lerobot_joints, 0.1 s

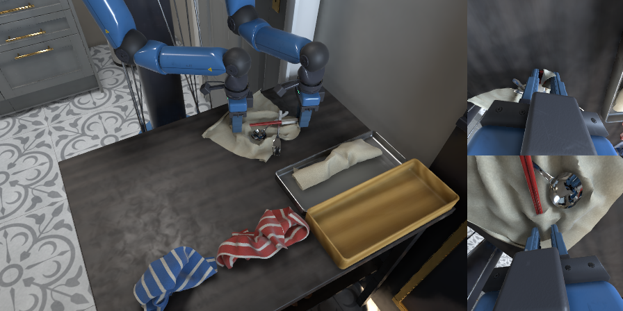R joints -42 14 87 0 -101 -26, 409 79 23, 0 0 -100, 92 -38 0, 24. L joints 7 9 95 0 -104 60, 486 266 29, 0 0 -100, 92 -38 0, 26. Torso joints 650. Base. Camera 1104 -284 790, -58 30 -76, 46 89 -1
{"right_j1.pos": -41.9, "right_j2.pos": 14.0, "right_j3.pos": 87.2, "right_j4.pos": -0.1, "right_j5.pos": -101.3, "right_j6.pos": -25.6, "right_grip.pos": 25, "left_j1.pos": 7.0, "left_j2.pos": 8.9, "left_j3.pos": 95.1, "left_j4.pos": -0.1, "left_j5.pos": -104.2, "left_j6.pos": 60.4, "left_grip.pos": 28, "t1.pos": 650.0, "forward.pos": 0.0, "left.pos": 0.0, "turn_left.pos": 0.0}

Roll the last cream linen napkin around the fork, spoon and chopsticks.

{"right_j1.pos": -41.9, "right_j2.pos": 14.0, "right_j3.pos": 87.1, "right_j4.pos": -0.1, "right_j5.pos": -101.2, "right_j6.pos": -25.6, "right_grip.pos": 22, "left_j1.pos": 7.0, "left_j2.pos": 8.9, "left_j3.pos": 95.1, "left_j4.pos": -0.1, "left_j5.pos": -104.2, "left_j6.pos": 60.4, "left_grip.pos": 28, "t1.pos": 650.0, "forward.pos": -0.1, "left.pos": 0.0, "turn_left.pos": 0.0}
